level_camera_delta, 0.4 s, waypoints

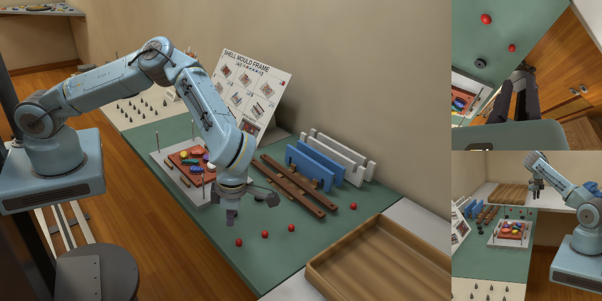R 11 532 528, -1 100 1, -7 1 -100, 24. Base. Camera 657, 0 55 84, 100 0 0

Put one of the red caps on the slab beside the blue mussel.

R526549520500484499500 B500500500
